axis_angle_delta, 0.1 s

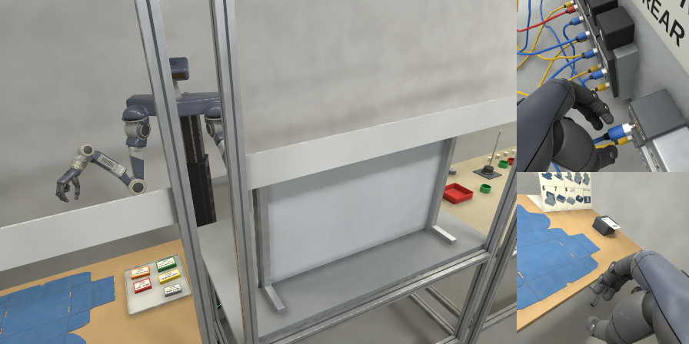R 410 -453 1102, 32 8 -94, 77 -60 21, 28, tips 15 25 124, 24 68 125, 6 68 125, -10 40 66, -21 39 59. L 516 598 1027, 45 -3 -89, 42 -87 24, 24, tips 12 -26 124, 24 -65 125, 6 -66 125, -10 -41 59, -22 -40 53. Base. Camera 1693 519 1917, -88 -6 -48, -5 100 -5

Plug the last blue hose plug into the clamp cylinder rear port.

right position: 0.1 0.0 0.0; gripper: 2.7; thumb: 0.0 0.0 0.0; index: 0.0 0.0 0.0; middle: 0.0 0.0 0.0; ring: 0.0 0.0 0.0; little: 0.0 0.0 0.0
left position: 0.1 0.0 0.0; rotation: -0.26 0.90 -0.36 0.1; gripper: 2.6; thumb: 0.2 -0.1 0.0; index: -0.1 -0.3 0.0; middle: 0.0 -0.2 0.0; ring: 0.0 0.1 0.4; little: 0.1 0.1 0.4
base: 0.0 0.0 0.0
